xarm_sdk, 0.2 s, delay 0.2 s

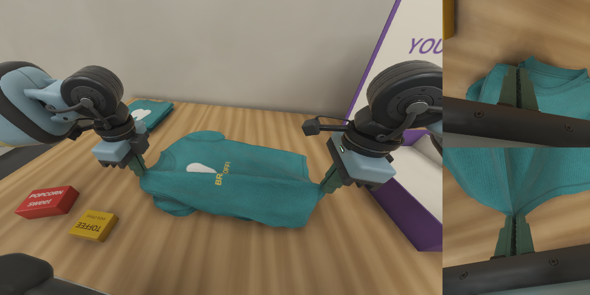R 476 -177 77, 0 0 -100, 100 -4 0, 3. L 440 279 56, -1 0 -100, 100 10 -1, 3. Base. Head 12 42. Camera 241 18 362, 73 16 -67, 21 -98 0
right.set_servo_cartesian([475.6, -177.2, 76.9, 180.0, 0.0, 87.9])
right.set_gripper_position(27)
left.set_servo_cartesian([440.3, 278.6, 56.2, -179.7, -0.2, 95.7])
left.set_gripper_position(24)
base.move(0.0, 0.0, 0.0)
head.move(12.1, 42.0)

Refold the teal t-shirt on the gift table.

right.set_servo_cartesian([484.8, -179.3, 57.0, 180.0, 0.0, 88.7])
right.set_gripper_position(7)
left.set_servo_cartesian([441.6, 277.7, 49.7, -179.6, -0.2, 95.6])
left.set_gripper_position(1)
base.move(0.1, 0.1, 0.0)
